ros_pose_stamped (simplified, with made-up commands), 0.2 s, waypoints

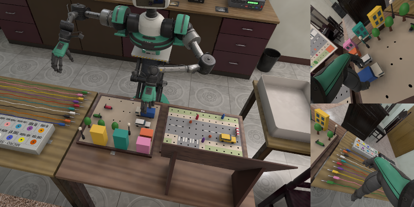R 460 -422 1024, 1 0 -100, 98 -17 1, 96, tips 15 -12 123, 21 106 124, 4 106 125, -13 107 122, -28 104 102. L 548 88 893, 0 0 -100, -100 -3 0, 54, tips 15 -12 124, 24 -81 125, 6 -81 126, -10 -40 66, -21 -39 59. Base. Camera 1331 264 1790, -67 -10 -73, -21 98 5
right_pose: {position: {x: 0.4601, y: -0.4224, z: 1.0237}, orientation: {x: 0.766, y: 0.643, z: 0.002, w: 0.004}}
right_gripper: {position: 0.0960}
right_thumb: {thumb_x: 0.0150, thumb_y: -0.0121, thumb_z: 0.1231}
right_index: {index_x: 0.0211, index_y: 0.1057, index_z: 0.1242}
right_middle: {middle_x: 0.0040, middle_y: 0.1064, middle_z: 0.1253}
right_ring: {ring_x: -0.0125, ring_y: 0.1067, ring_z: 0.1216}
right_little: {little_x: -0.0281, little_y: 0.1044, little_z: 0.1022}
left_pose: {position: {x: 0.5484, y: 0.0881, z: 0.8934}, orientation: {x: -0.717, y: 0.697, z: -0.002, w: 0.001}}
left_gripper: {position: 0.0542}
left_thumb: {thumb_x: 0.0151, thumb_y: -0.0121, thumb_z: 0.1243}
left_index: {index_x: 0.0240, index_y: -0.0812, index_z: 0.1255}
left_middle: {middle_x: 0.0059, middle_y: -0.0813, middle_z: 0.1256}
left_ring: {ring_x: -0.0095, ring_y: -0.0400, ring_z: 0.0659}
left_little: {little_x: -0.0213, little_y: -0.0385, little_z: 0.0593}
base: {forward: 0.0000, left: 0.0000, turn_left: 0.000}

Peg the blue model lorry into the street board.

right_pose: {position: {x: 0.4597, y: -0.4219, z: 1.0235}, orientation: {x: 0.766, y: 0.643, z: 0.003, w: 0.005}}
right_thumb: {thumb_x: 0.0149, thumb_y: -0.0120, thumb_z: 0.1231}
right_index: {index_x: 0.0211, index_y: 0.1056, index_z: 0.1243}
right_ring: {ring_x: -0.0126, ring_y: 0.1067, ring_z: 0.1216}
right_little: {little_x: -0.0282, little_y: 0.1043, little_z: 0.1022}
left_pose: {position: {x: 0.5483, y: 0.0883, z: 0.8789}, orientation: {x: -0.717, y: 0.697, z: -0.002, w: 0.001}}
left_gripper: {position: 0.0539}
left_thumb: {thumb_x: 0.0151, thumb_y: -0.0141, thumb_z: 0.1243}
left_index: {index_x: 0.0239, index_y: -0.0798, index_z: 0.1255}
left_middle: {middle_x: 0.0059, middle_y: -0.0799, middle_z: 0.1255}
left_ring: {ring_x: -0.0096, ring_y: -0.0399, ring_z: 0.0659}
left_little: {little_x: -0.0210, little_y: -0.0386, little_z: 0.0593}
